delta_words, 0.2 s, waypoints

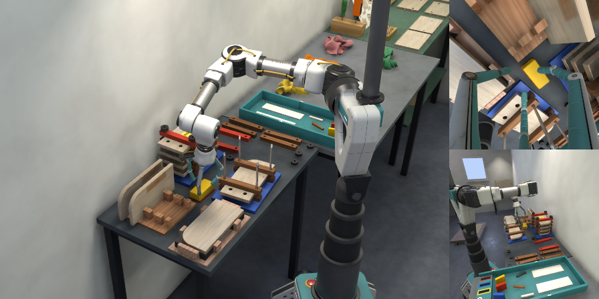R -84 1344 1707, -9 98 20, 20 -18 96, 68, tips 0 -40 199, 35 21 200, -35 21 200. Base. Camera 1437, 0 57 82, 100 0 0

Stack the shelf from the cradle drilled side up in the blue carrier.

R right 27 up 6 near 62 tipaway 12 ccw 20 tipleft 2 close 1t500501500i500500500m500500500 B500500500
